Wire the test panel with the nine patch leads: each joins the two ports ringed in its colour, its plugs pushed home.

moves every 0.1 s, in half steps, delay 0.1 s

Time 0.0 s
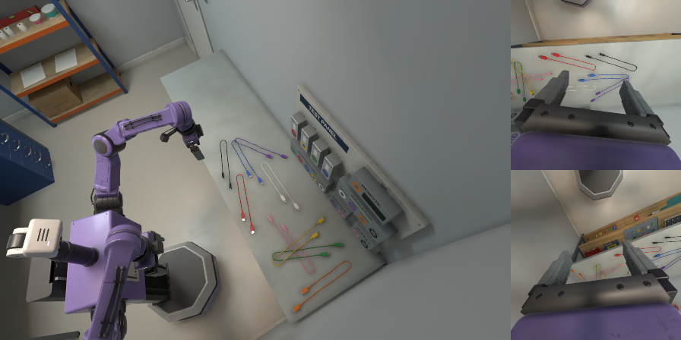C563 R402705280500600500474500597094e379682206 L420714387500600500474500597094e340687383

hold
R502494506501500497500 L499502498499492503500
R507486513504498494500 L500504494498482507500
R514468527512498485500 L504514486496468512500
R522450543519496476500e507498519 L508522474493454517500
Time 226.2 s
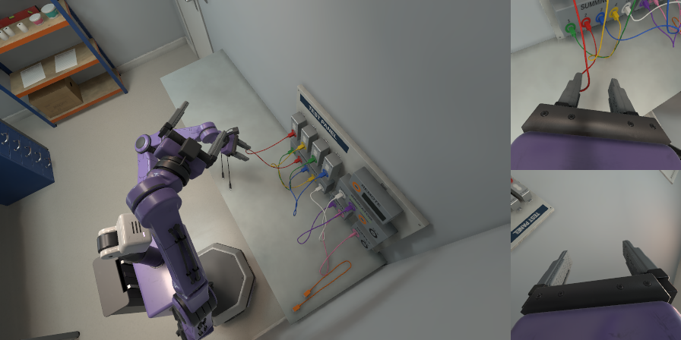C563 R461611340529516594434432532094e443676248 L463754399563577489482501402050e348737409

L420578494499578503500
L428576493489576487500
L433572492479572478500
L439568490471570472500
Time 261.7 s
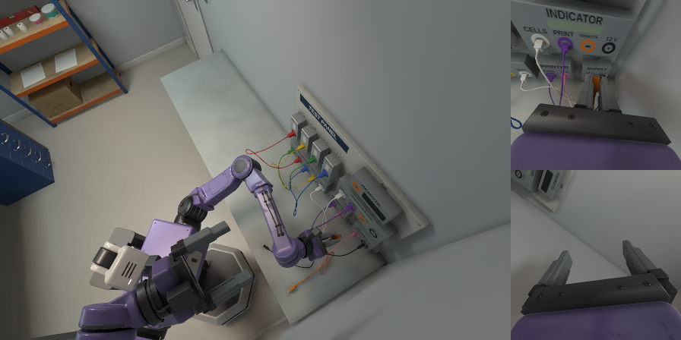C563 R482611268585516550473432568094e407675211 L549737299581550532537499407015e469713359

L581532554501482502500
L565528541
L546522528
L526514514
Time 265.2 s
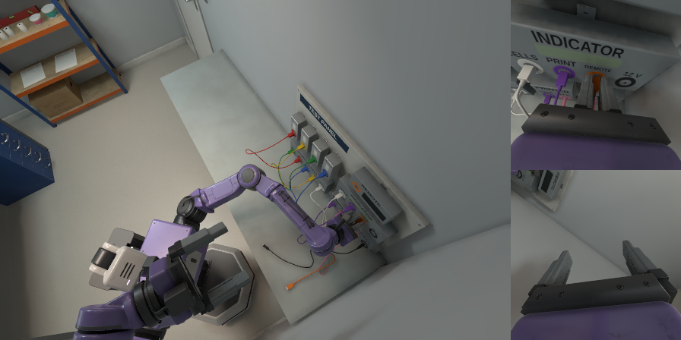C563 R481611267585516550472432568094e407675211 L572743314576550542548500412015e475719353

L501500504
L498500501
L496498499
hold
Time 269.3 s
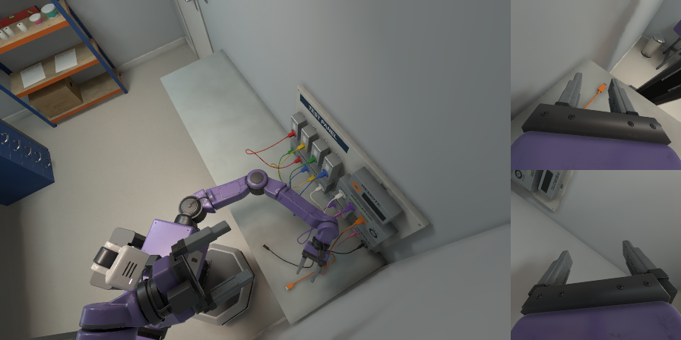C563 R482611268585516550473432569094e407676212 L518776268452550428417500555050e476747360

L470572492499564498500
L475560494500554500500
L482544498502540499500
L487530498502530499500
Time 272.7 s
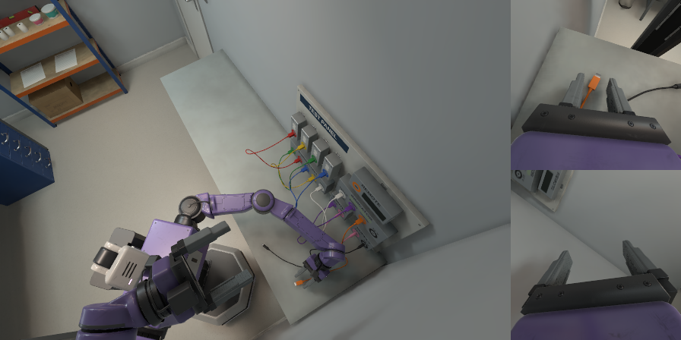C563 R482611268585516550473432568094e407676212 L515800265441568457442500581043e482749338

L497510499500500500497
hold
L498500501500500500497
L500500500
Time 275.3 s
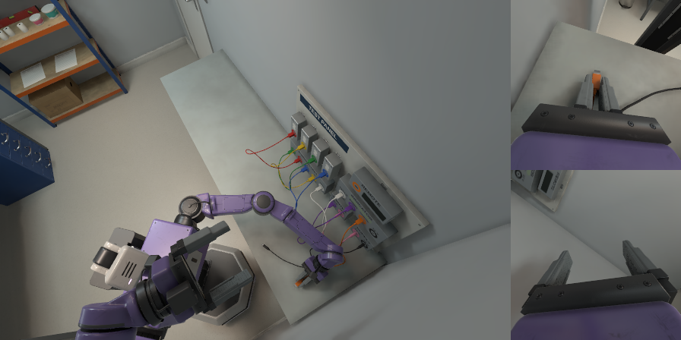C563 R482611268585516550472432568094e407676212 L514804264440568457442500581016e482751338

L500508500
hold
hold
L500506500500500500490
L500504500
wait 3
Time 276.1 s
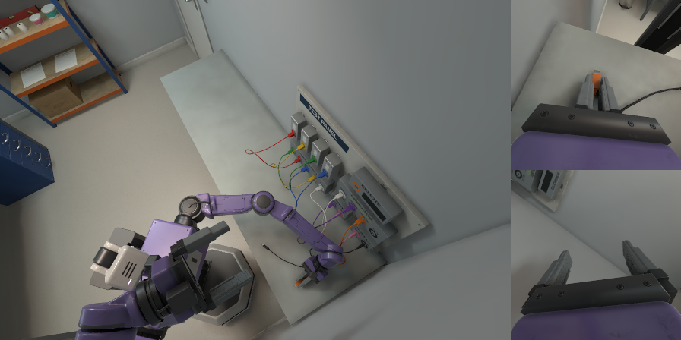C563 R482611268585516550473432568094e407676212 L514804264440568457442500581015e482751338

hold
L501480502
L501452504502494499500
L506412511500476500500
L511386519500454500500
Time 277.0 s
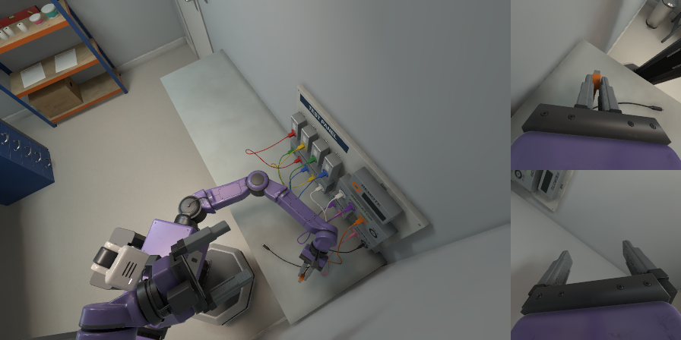C563 R482611268585516550472432568094e407676212 L518779270461569438415500553015e478743357

L528386543500420500500
L529392545499420503500
L529396547498420501500
L530400551498420501500
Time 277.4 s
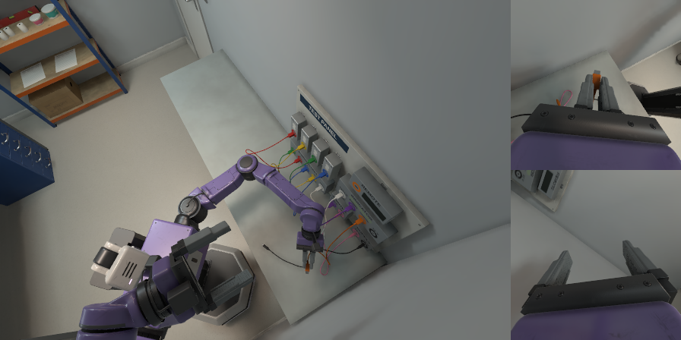C563 R482611268585516550472432568094e407676212 L522759277494568427400500508015e468738374

L531404553500420500500
L532406555501420502500
L532410556501418502500
L536412560500418500500
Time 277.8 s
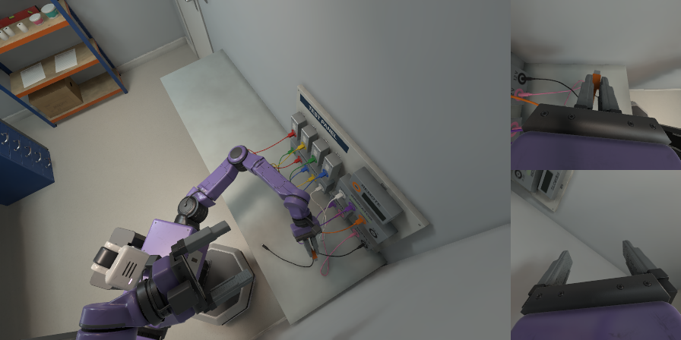C563 R482611268585516550473432568094e407676212 L528743286528568432408500462015e460733382

L536416561500418500500
L535418564500420500500
L535420564500418500500
L536422566500418500500e505456479
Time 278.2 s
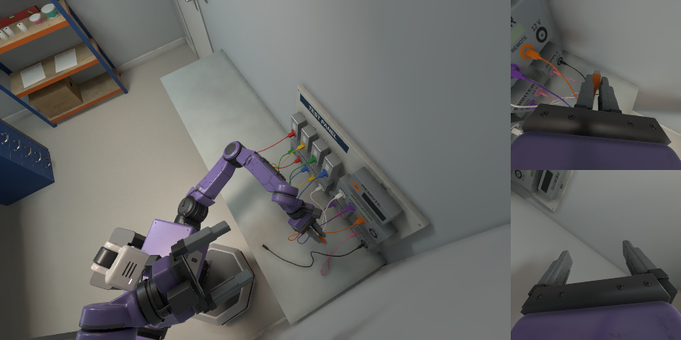C563 R482611268585516550473432568094e407676212 L534728297556568453435500424015e457726384

L536428568500418500500e509452471
L537432570500418500500e512448462
L538438572500418500500
L540444571500418500500
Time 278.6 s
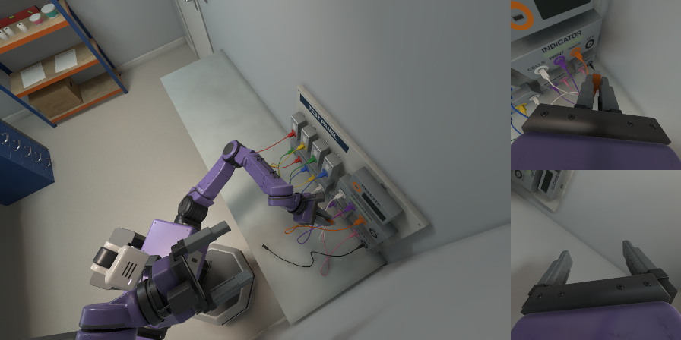C563 R482611268585516550473432568094e407676212 L540716309572568484478500402015e458718380

L542452570500422500500
L544462565503426501500
L544476559503434501500
L543488551503444501500
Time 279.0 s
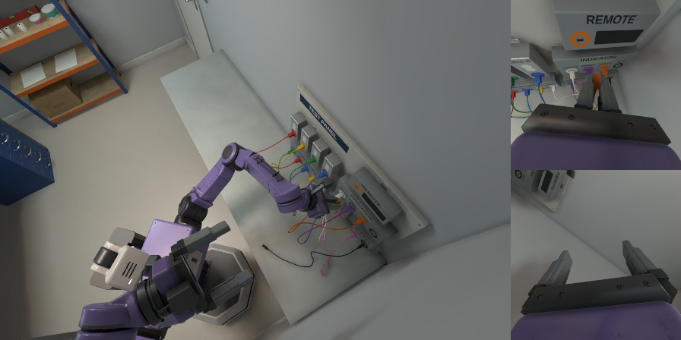C563 R482611268585516550473432568094e407676212 L547707321571568517523499403015e460709371

L537500540500458500500
L531506529500472500500
L519508519500484500500
hold
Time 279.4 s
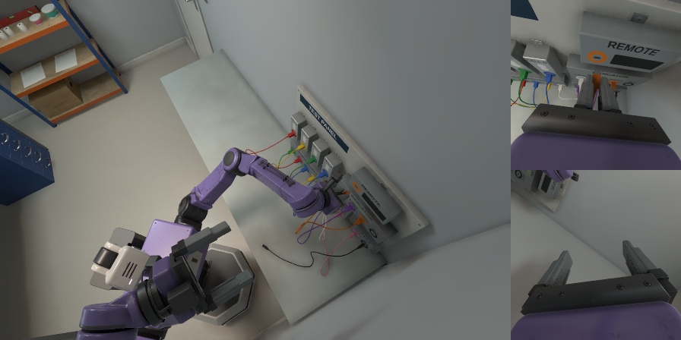C563 R482611268585516550473432568094e407676212 L554707328565568533546499411015e462704363

L503502501
hold
hold
hold
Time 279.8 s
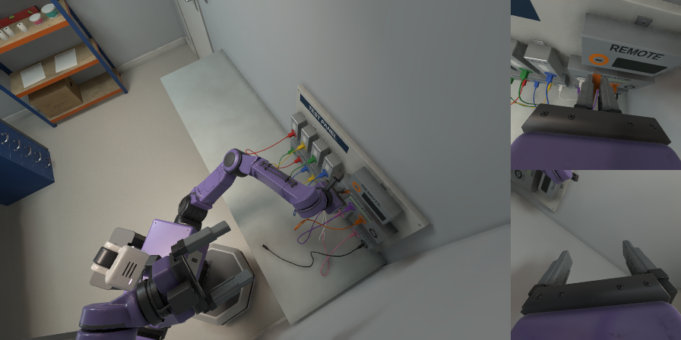C563 R482611268585516550473432568094e407676212 L554707328565568535548500412015e463704362

hold
hold
hold
L508500504502500499500
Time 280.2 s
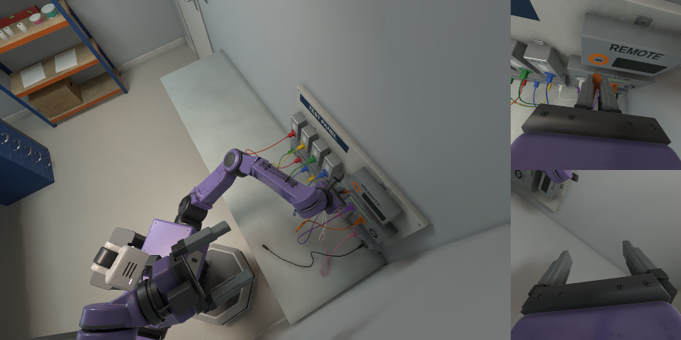C563 R482611268585516550473432568094e407676212 L554707328565568535548500412015e463704362

L515498507502498499500
L519498512
L519498510501498497500
L516500509
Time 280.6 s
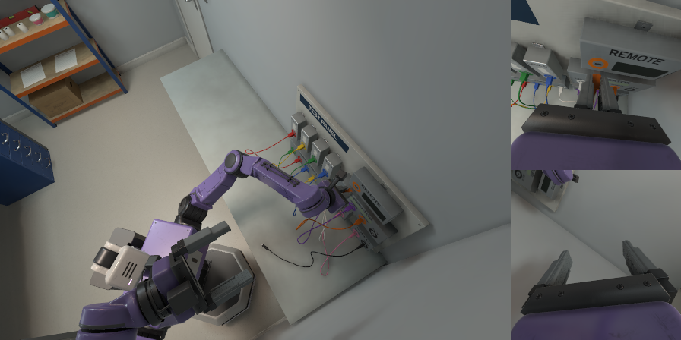C563 R482611268585516550473432568094e407676212 L557707330564568536548500412015e463704360

L513500506
L510500505
L510498505
L508498504
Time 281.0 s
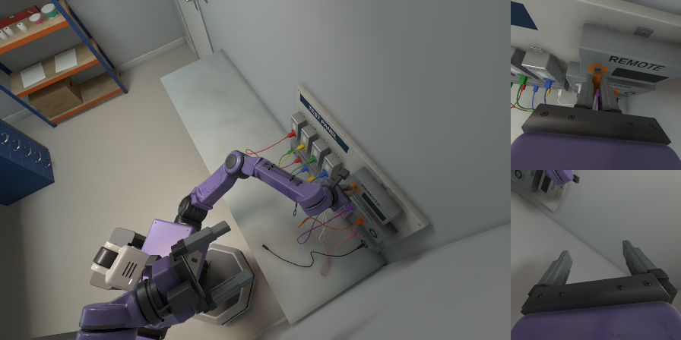C563 R482611268585516550473432568094e407676212 L559707331565567536549500413015e464705360

L506500504
L505500502
hold
hold
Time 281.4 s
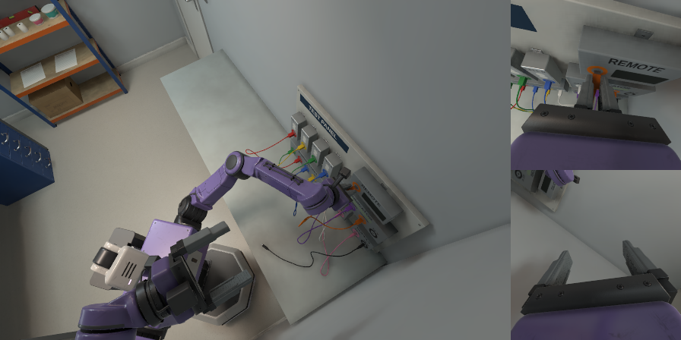C563 R482611268585516550473432568094e407676212 L560707331565567536548500412015e464705359

hold
L508500506
L513500508
L519500510
L521500512
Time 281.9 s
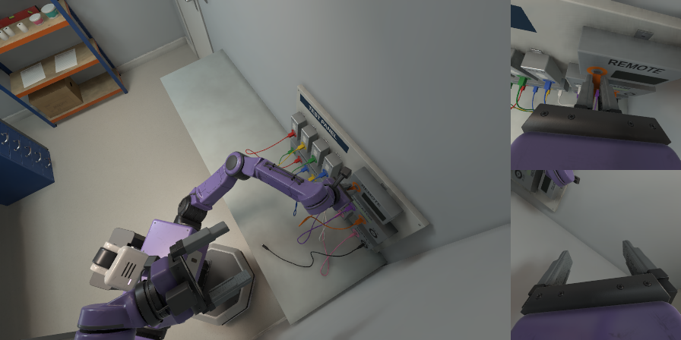C563 R482611268585516550472432568094e407676212 L560707331564568536548500413015e465705359

L522500514
L522502514
L522502514
hold
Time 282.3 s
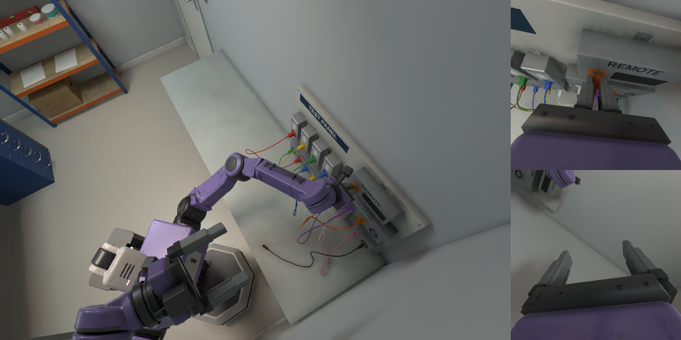C563 R481610267585516550472432568094e407676212 L560707331564569535548500413015e465705358

hold
hold
L524504515
L525504517
L527506518
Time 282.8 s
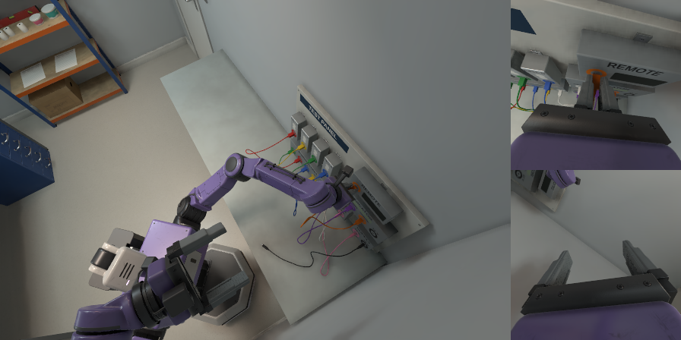C563 R481610267585515550472432568094e407676212 L561707332564569535548500413015e465705357

L530506519
hold
L530508519
L530508519
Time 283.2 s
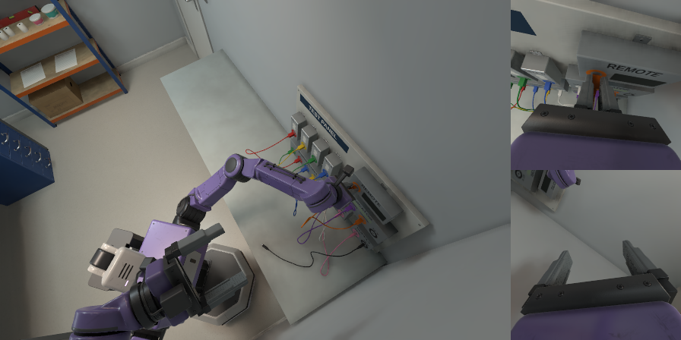C563 R480610267585515550472432568094e407676212 L561706332563569535548500413015e466705357

hold
hold
L531510521504502494500
L531510521506504492500
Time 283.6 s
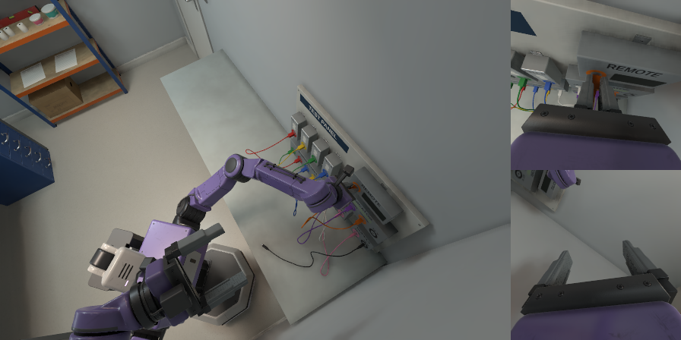C563 R480610267585515550472432568094e407676212 L561706332563569535548500413015e466705357

hold
L531512521506502492500
hold
L531512521
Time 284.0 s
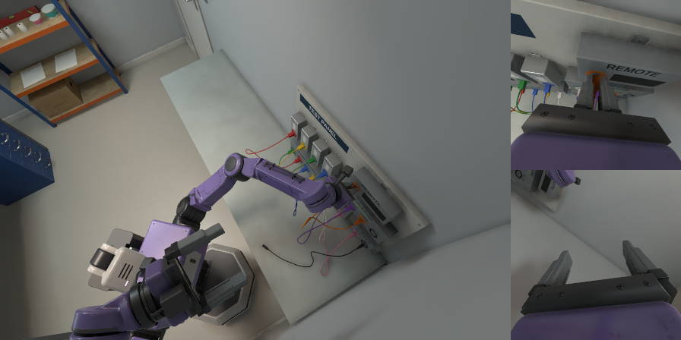C563 R480610267585515550472432568094e407676212 L561706332566567535547500412015e465705358

hold
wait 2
L531514521504500494500
L531514521504498492500
L533514520506498492500
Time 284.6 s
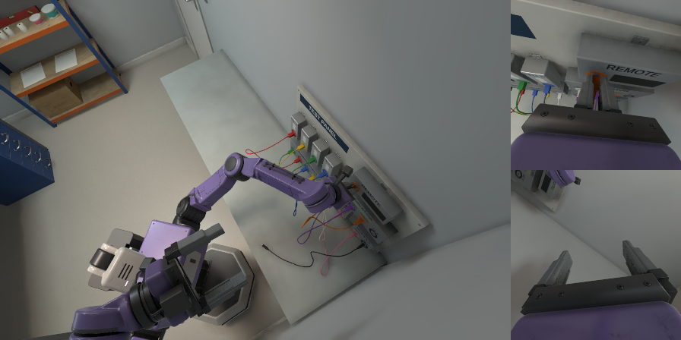C563 R480610267585515550472432568094e407676212 L561706332566566536547500412015e465705358

L533514522504498492500
hold
hold
hold
hold
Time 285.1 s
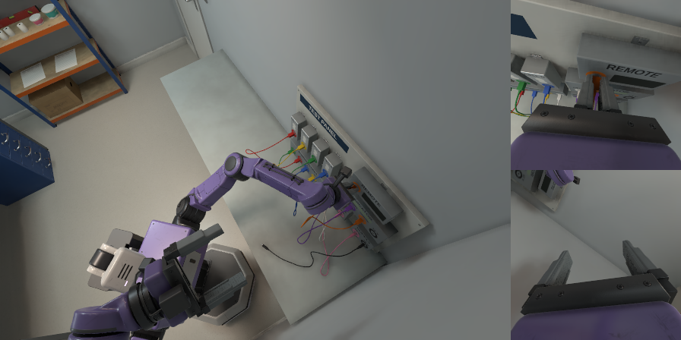C563 R480610267585515550472432568094e407676212 L561706332567564537548500412015e465706359

hold
L533514522504500492500
L535514522506502492500
L536514523506502492500
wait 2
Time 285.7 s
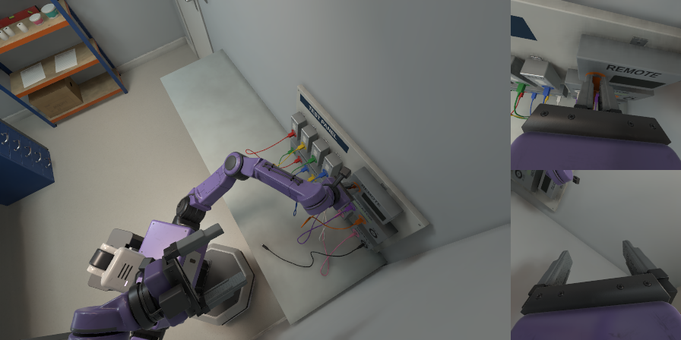C563 R480610267585515550472432568094e407676212 L562706332569563537547500412015e465706360

L533516522502500495500
hold
hold
hold
L523516517
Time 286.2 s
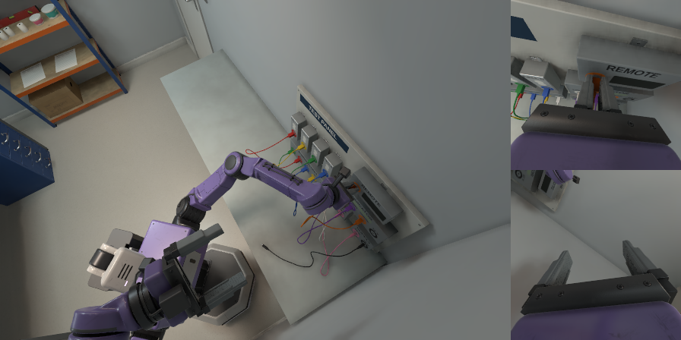C563 R480610267585515550472432568094e407676212 L562706332569562537547500412015e465706360

L515516512
L507516508
L499516504
L499514503
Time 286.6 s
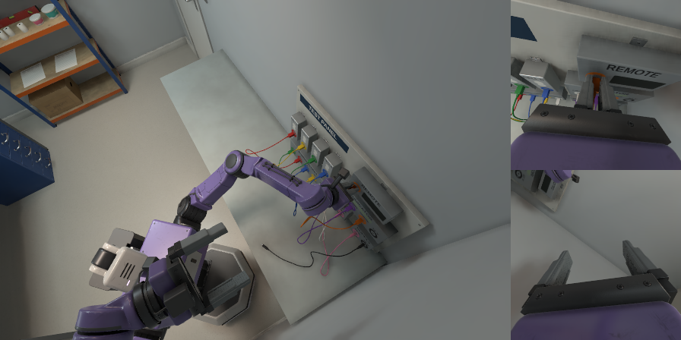C563 R481611267585516550472432568094e407676212 L562706332571560538547500412015e464706362

hold
hold
hold
hold
L501500502500500500500
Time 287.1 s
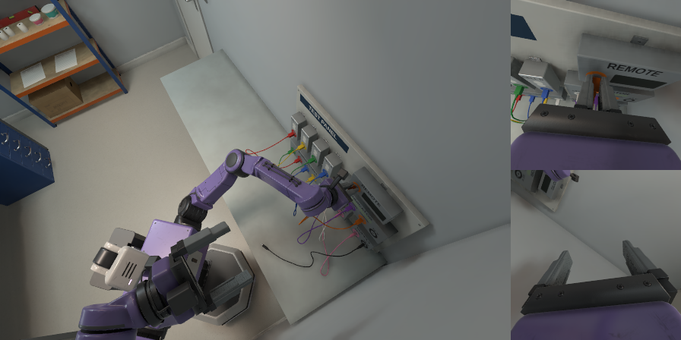C563 R482611268585516550473432568094e407676212 L562707332571559538547500412015e464707363

hold
hold
hold
L500500500
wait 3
L500500500500500500512
hold
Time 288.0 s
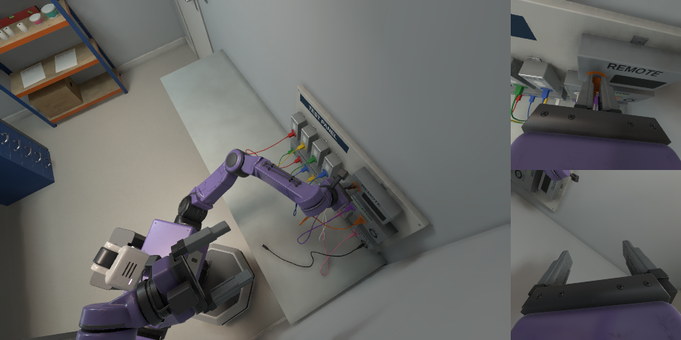C563 R482611268585516550473432568094e407676212 L562707332571559538547500412015e464706363

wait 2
L498500501
L493504498499500503500
L488508496
L480506492
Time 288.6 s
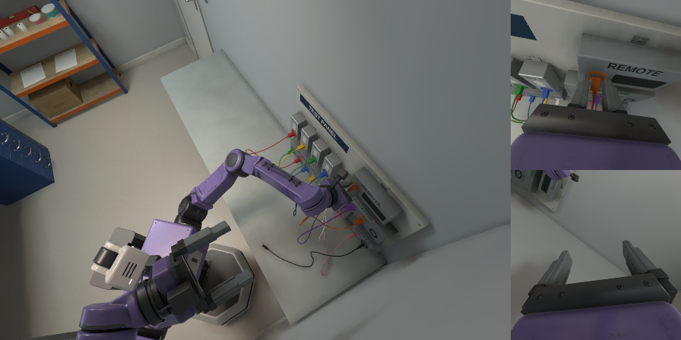C563 R482611268585516550473432568094e407676212 L561707332571559537547500412027e464706363

L477504489
L482500491501500502500
hold
L497500497
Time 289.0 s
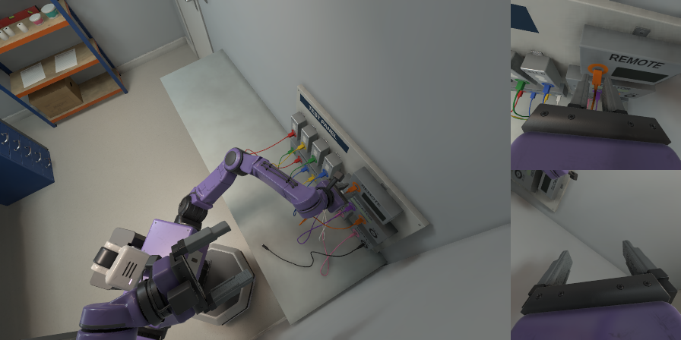C563 R482611268585516550473432568094e407676212 L558708331571560537546500411027e463706364

hold
hold
hold
hold
L505498502497498503500
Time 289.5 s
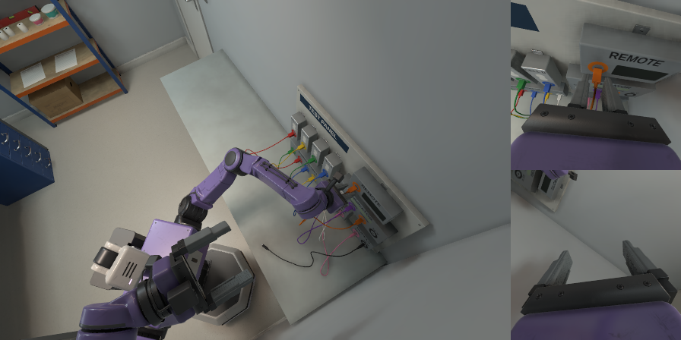C563 R482611268585516550473432568094e407676212 L558708331570560537547501411027e463706364

L510498503494498508500
L515498505491498512500
L515498505492498513500
L512498504
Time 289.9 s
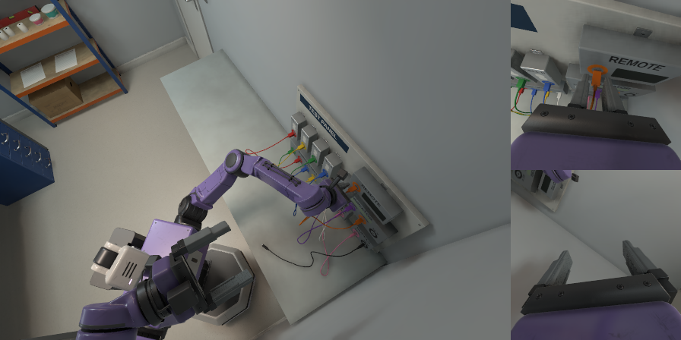C563 R482611268585516550473432568094e407676212 L559708331567565536547500412027e464705362

L508498504496498506500
hold
hold
hold
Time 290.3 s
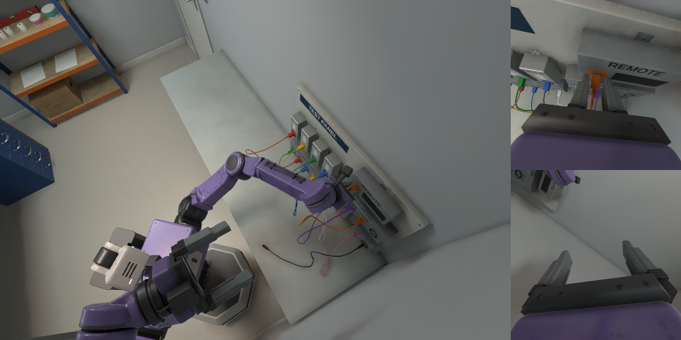C563 R482611268585516550473432568094e407676212 L561707332564568535548499412027e465705359

L500498500500500500473
hold
hold
hold
hold
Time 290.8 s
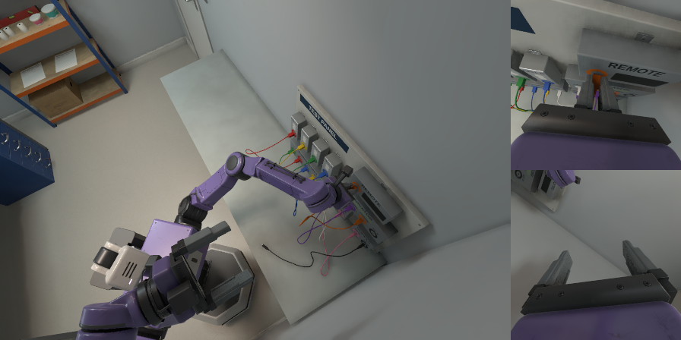C563 R482611268585516550473432568094e407676212 L561707332564568535548499413015e465705359

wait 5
L505498502
L508496506
L513496508
L518496509
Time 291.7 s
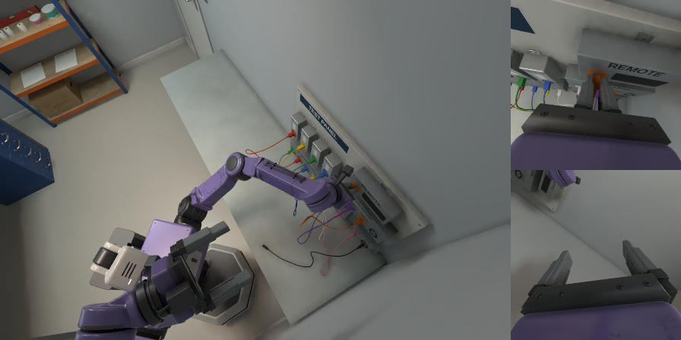C563 R482611268585516550472432568094e407676212 L561707332563569534548499412015e465705358

L520498510
L521498512
L521500512
hold
